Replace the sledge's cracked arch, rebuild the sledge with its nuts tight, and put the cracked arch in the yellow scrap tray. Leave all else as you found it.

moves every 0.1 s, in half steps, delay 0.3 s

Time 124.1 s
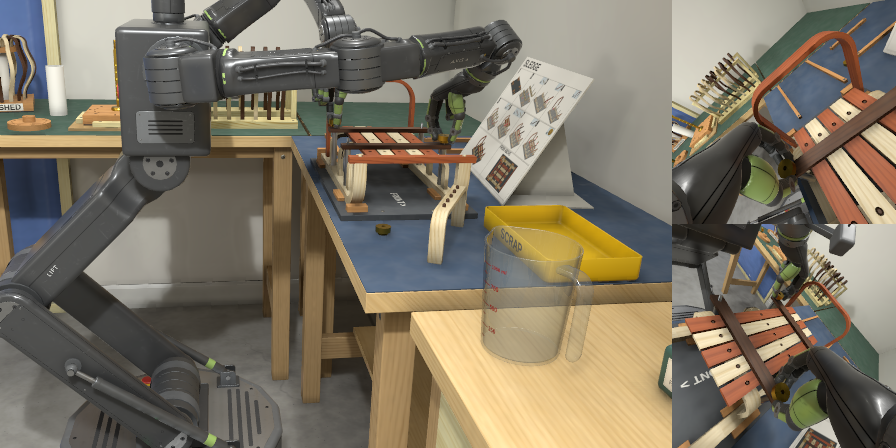C520 R560578608499600500441499581020t513529624i524565625m507564625r490543556l478541551e512537559 L504577640500600501513501401020t516470624i524437625m506435625r490457556l478458551e478498676

R494498501
hold
hold
Rt500506499i499497500m500497499 Lt501491498i499505499m500504499
R496498502500506500500t500502500i500499500m500499500 L496498502500506500500t500497500i500502500m500501500
R497498501498534499500t500499500i500501500m500501500 L496498502500532500500t500501500i500499500m500499500
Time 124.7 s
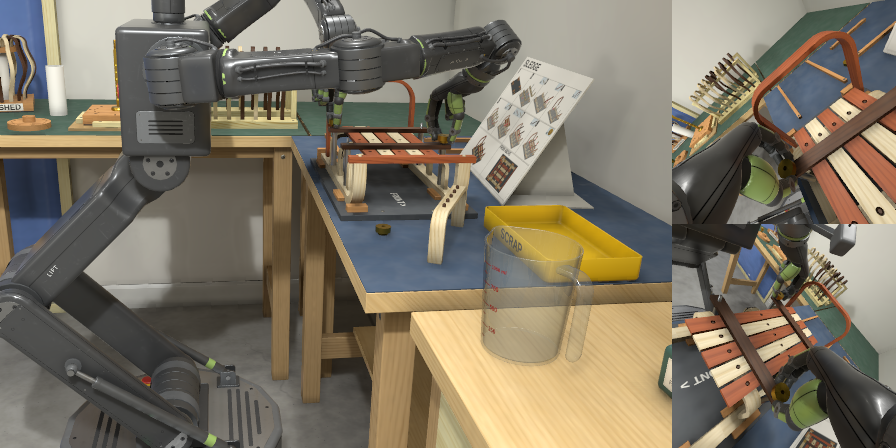C520 R560578608499600500441499581020t513529624i524565625m507564625r490543556l478541551e512537558 L504577640500600501512501401020t516470624i524437625m506435625r490457556l478458551e478498676

R497498501500560500500t500497500i500504500m500503500 L496498502500560500500t500503500i500497500m500497500
R496498499500574500500t500496500i500505500m500505500 L497498501500576500500t499504500i500495500m500495500
R494496501500588500500i500503500 L497498501500588500500m500497500e481486542
R495494504501598498500t501498500i500502500m500504500r500499502l500499502 L496498502500596500500i500496500r500501501l500501501
R495496504501594498500m500502500r500498506l500499503e469462432 L495498504500592500500t500501500r500501502l500501504
